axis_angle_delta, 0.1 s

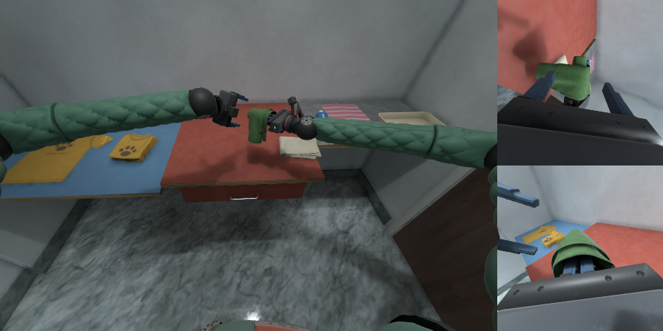R 851 -94 384, 65 75 -12, 76 -65 0, 4. L 810 -10 428, 65 -55 -52, 40 -34 85, 90. Base. Head -3 45. Camera 146 -6 810, 70 -4 -71, -5 -100 0

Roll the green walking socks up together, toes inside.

right position: 0.0 -0.1 -0.9; rotation: 0.56 0.82 -0.15 13.7; gripper: 0.0
left position: -1.0 -0.6 -0.6; rotation: -0.68 -0.27 -0.68 1.5
base: 0.0 0.0 0.0
